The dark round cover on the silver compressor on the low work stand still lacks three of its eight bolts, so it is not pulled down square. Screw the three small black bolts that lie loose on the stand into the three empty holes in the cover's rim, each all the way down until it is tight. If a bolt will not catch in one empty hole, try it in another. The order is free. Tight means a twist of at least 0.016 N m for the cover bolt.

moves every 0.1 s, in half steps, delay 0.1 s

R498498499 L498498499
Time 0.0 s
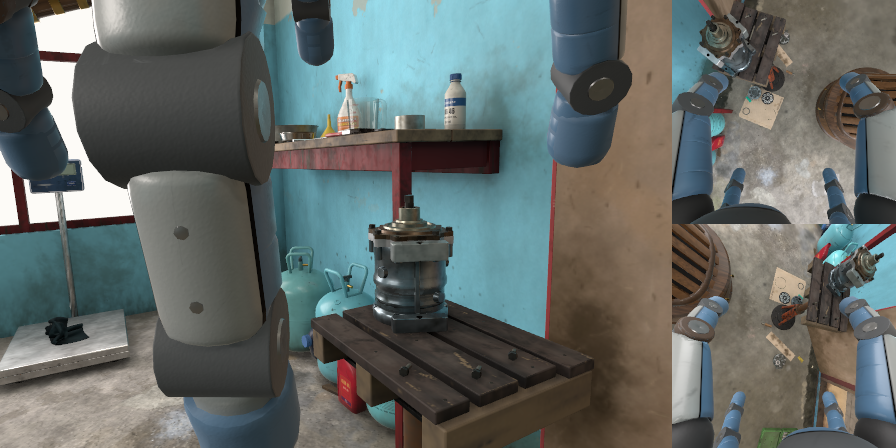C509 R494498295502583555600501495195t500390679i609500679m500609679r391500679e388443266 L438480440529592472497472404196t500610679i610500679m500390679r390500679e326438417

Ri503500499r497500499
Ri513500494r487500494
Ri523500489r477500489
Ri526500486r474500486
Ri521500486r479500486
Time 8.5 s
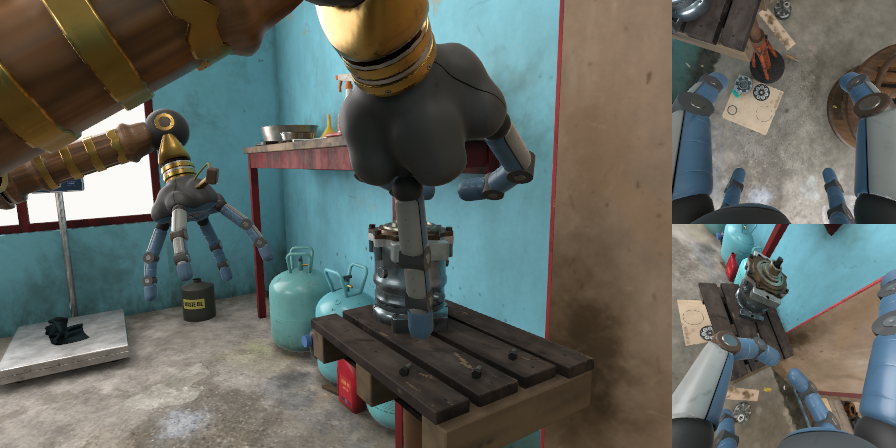C509 R526512362539557572588500452022t500479663i646500657m500521663r360500663e407511284 L438551441529592472497472404196t500610679i610500679m500390679r390500679e326507417

R498540499e502540501 L498540499e502540501
R498538499e502540501 L498538499e503540500
R498536499e502540501 L500536497e503540500
R498538499e502540501 L500538497e503540500
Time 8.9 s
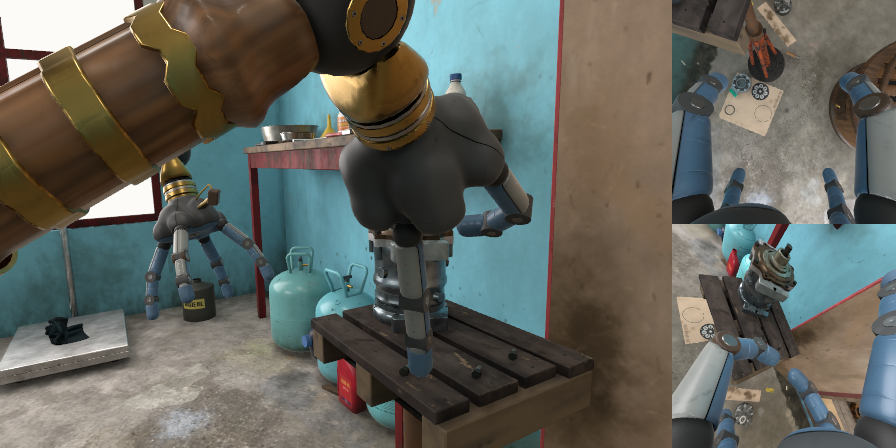C509 R526521362539557572588500452022t500479663i646500657m500521663r360500663e406520284 L438560441529592472497472404196t500610679i610500679m500390679r390500679e326516417

R498538499e502540501 L498538499e502540501
R498538499e502540501 L498538499e502540501
R498538499e502540501 L498538499e503540500
R500540500e502540501 L498540499e503540500
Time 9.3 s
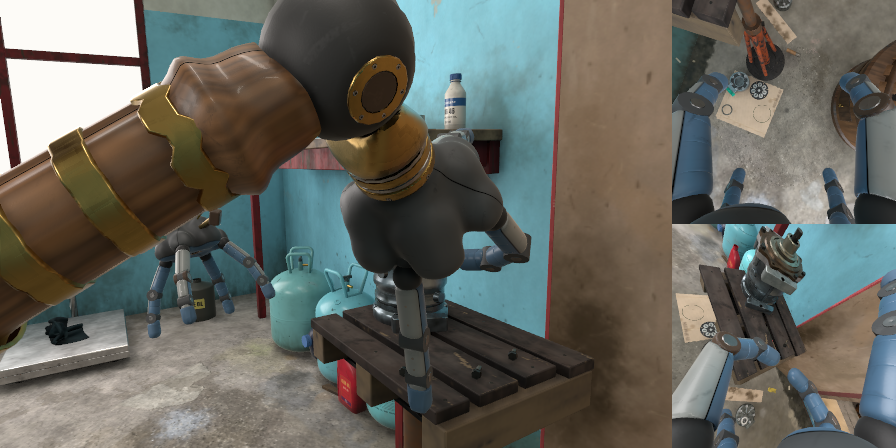C509 R526529362539557572588500452022t500479663i646500657m500521663r360500663e406529284 L438568440529592472497472404196t500610679i610500679m500390679r390500679e326524417

R500538500e502540501 L500538500e502540501
R500534497e503540503 L500534500e502540501
R498528499e505540504 L498528499e503540503
R498522499e506534502 L498522499e503534503
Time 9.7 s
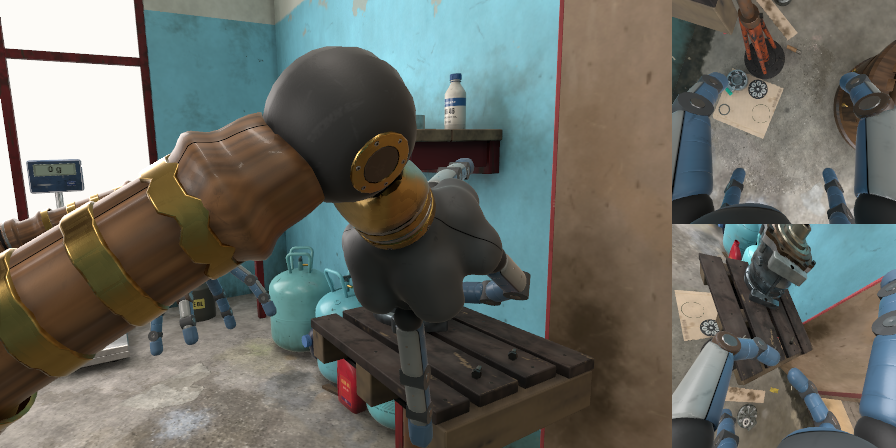C509 R526537361539557572588500452022t500479663i646500657m500521663r360500663e407537284 L438576441529592472497472404196t500610679i610500679m500390679r390500679e326533417

R498516499e504522501 L498516499e502522501
R500510497e502510501 L498510499e502510501
Le503504500
R500500500
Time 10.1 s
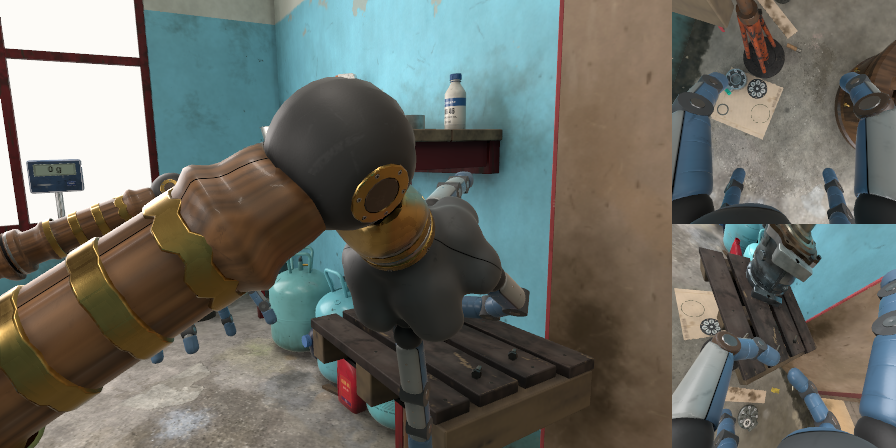C509 R526541361539557572588500452022t500479663i646500657m500521663r360500663e407543284 L438580440529591472497472404196t500610679i610500679m500390679r390500679e326538417

hold
hold
hold
R498506499 L498504499
R498520499e500518500 L498518499e502518501
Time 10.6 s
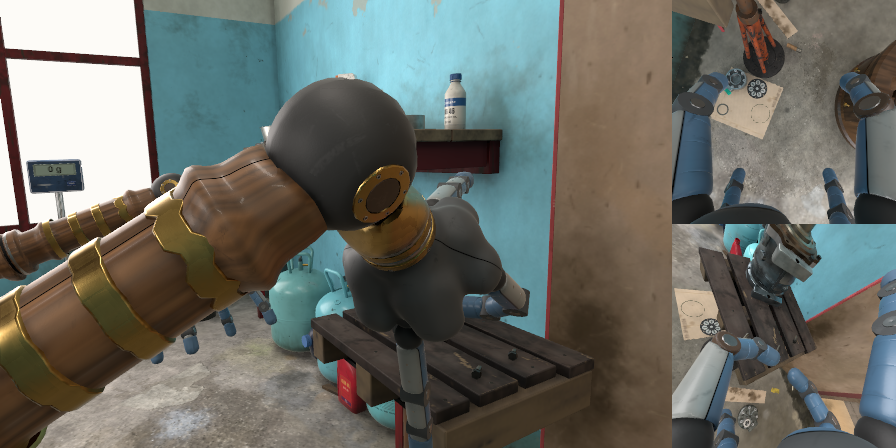C509 R526541362539558572588500452022t500479663i646500657m500521663r360500663e407543284 L438580440529592472497472404196t500610679i610500679m500390679r390500679e326539417

R498534499e500536500 L500534500e502536501
R498544499e500544500 L500544500e503544500
R500544500e500542500 L500544497e501542498
R498538499e502540501 L498538499e500542500
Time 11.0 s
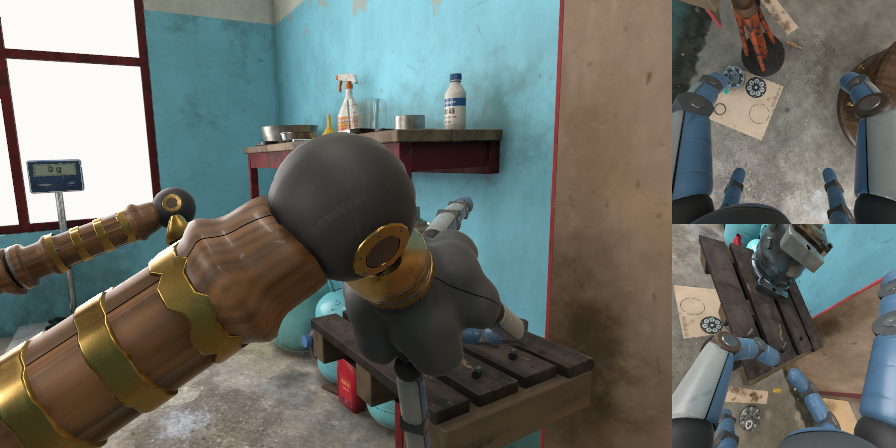C509 R526549362539558572588500452022t500479663i646500657m500521663r360500663e407549284 L438588441529592472497472404196t500610679i610500679m500390679r390500679e326545417

R498522499e503532503 L498522499e502532501
hold
hold
hold
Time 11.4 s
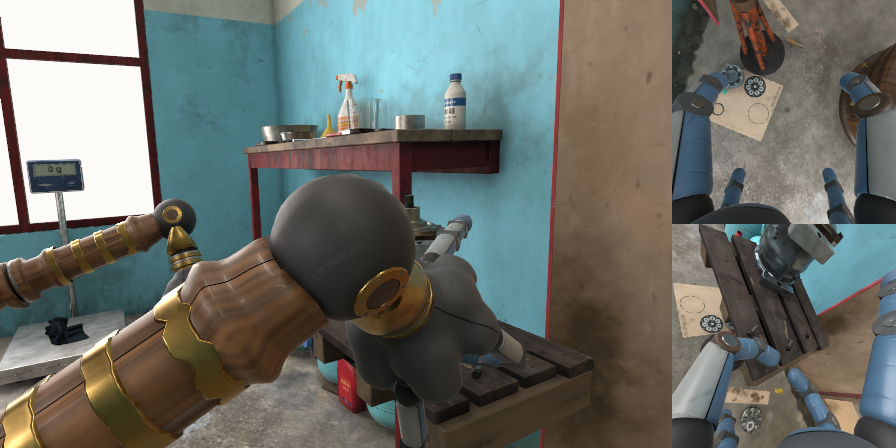C509 R526553362539557572588500452022t500479663i646500657m500521663r360500663e407555284 L438592440529591472497472404196t500610679i610500679m500390679r390500679e326551417

hold
hold
R504504501 L500500500
R510508503500498500500
R516514508
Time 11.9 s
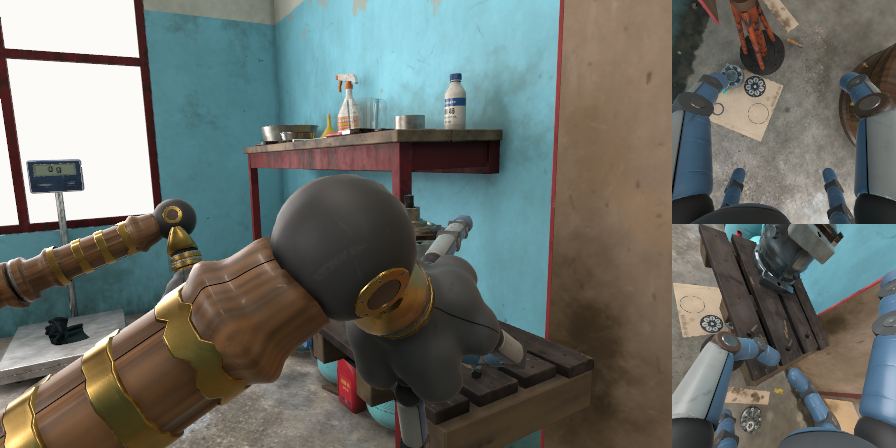C509 R526554362539558572588500452022t500479663i646500657m500521663r360500663e407555284 L438592440529592472497472404196t500610679i610500679m500390679r390500679e326551417

R522520514501498498500
R526524516501496498500
R525524513498496499500
R519516508
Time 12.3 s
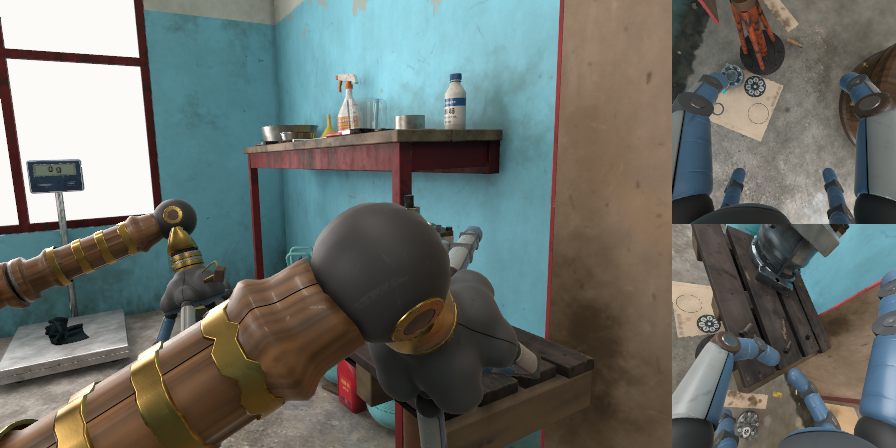C509 R531558365537557573589500454022t500479663i646500657m500521663r360500663e411555287 L438592440529592472497472404196t500610679i610500679m500390679r390500679e326551417

R512510505
R504504501500500500500
hold
hold
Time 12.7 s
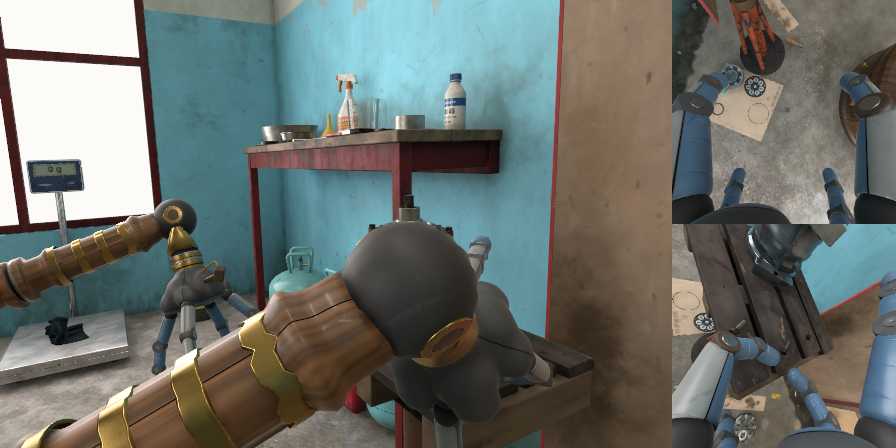C509 R534561366537557573589500455022t500479663i646500657m500521663r360500663e413554288 L438592440529592472497472404196t500610679i610500679m500390679r390500679e326551417

hold
R502504504
R508508509
R513514516
R516516521
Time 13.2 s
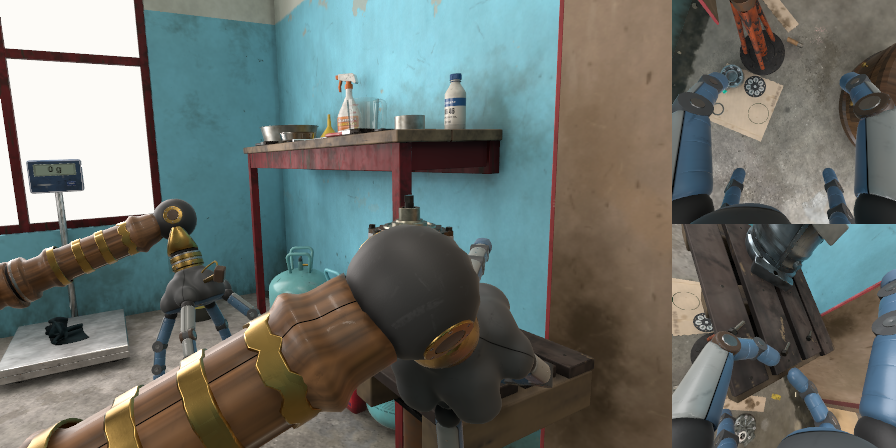C509 R535562367537558573589500455022t500479663i646500657m500521663r360500663e414554289 L438592440529592472497472404196t500610679i610500679m500390679r390500679e326551417

R515518520
R510516516
R505510509
R502504504
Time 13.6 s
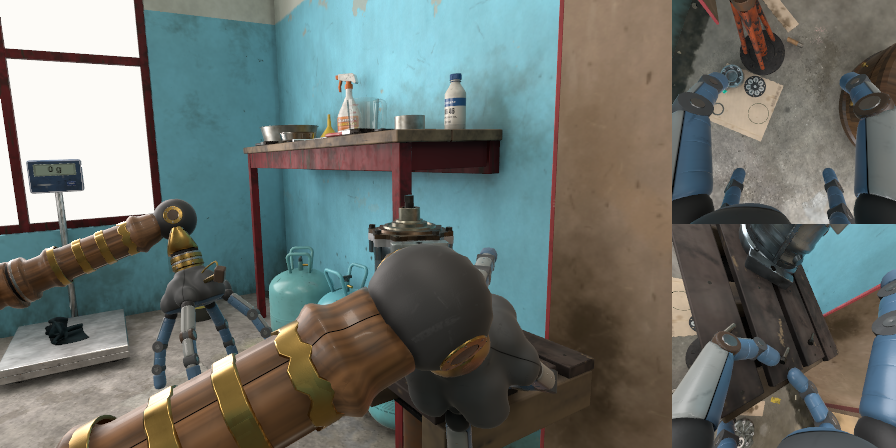C509 R538566372537558573589500455022t500479663i646500657m500521663r360500663e416553291 L438592441529592472497472404196t500610679i610500679m500390679r390500679e326551417

R500502500
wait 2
R500502500
R500506500
R500508497t500500501
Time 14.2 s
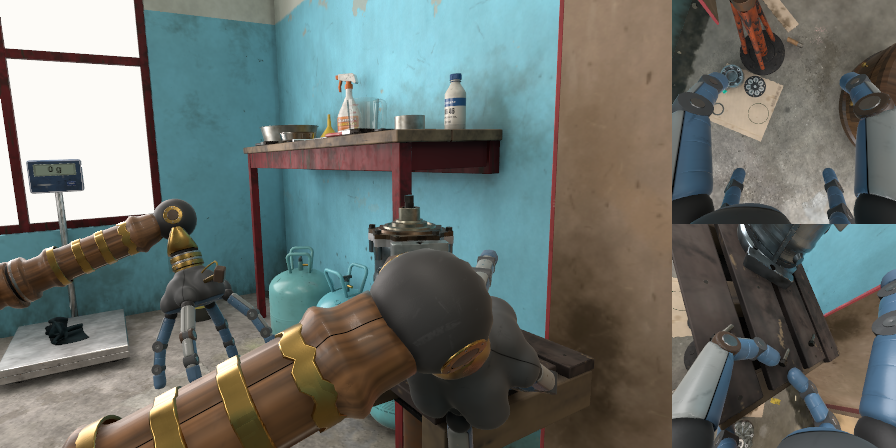C509 R539567372537557573589500455022t500479662i646500657m500521662r360500663e417553291 L438592441529592472497472404196t500610679i610500679m500390679r390500679e326551417

R498498499
Rm499500501
R500500500
Rt500500501
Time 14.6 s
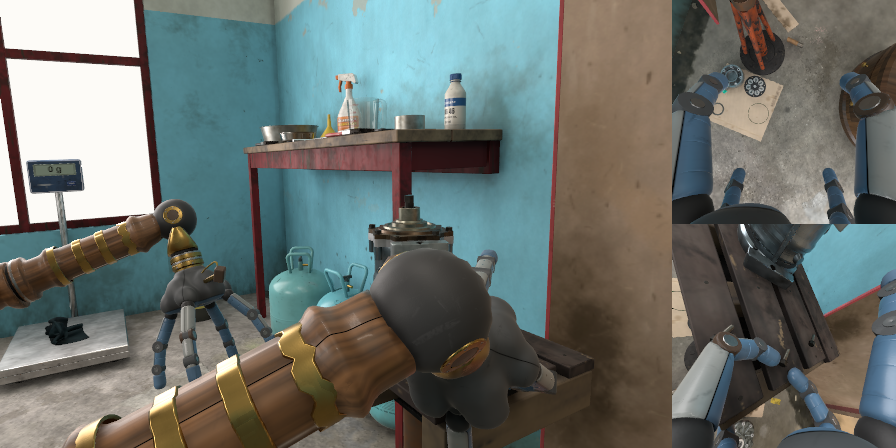C509 R539567372537557573589500455021t500479663i646500657m500521663r360500663e417553291 L438592440529592472497472404196t500610679i610500679m500390679r390500679e326551417

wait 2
R500498497
R498496496t500499501
R495498496
R495500496
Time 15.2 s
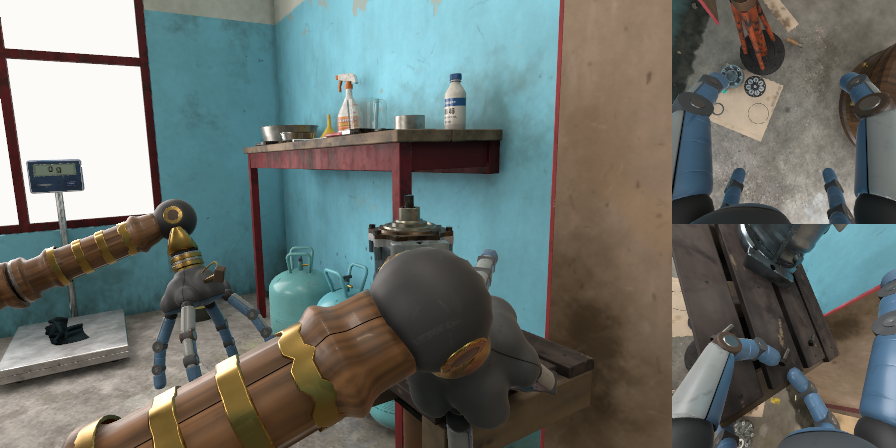C509 R538566372537558573589500455022t500479664i646500657m500521663r360500663e417553291 L438592441529592472497472404196t500610679i610500679m500390679r390500679e326551417

Rt500500499
R497502497
Rm500500499
R498500499
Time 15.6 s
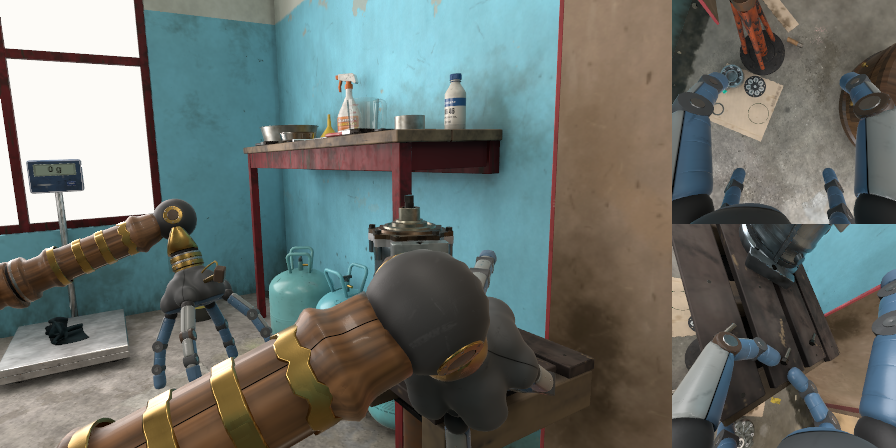C509 R538567372537557573589500455022t500479663i646500657m500521663r360500663e416553290 L438592441529592472497472404196t500610679i610500679m500390679r390500679e326551417

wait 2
Rt500504501m500496501
hold
Rt500505500m500495500
Rt500505500m500495500
Rt500505500m500495500
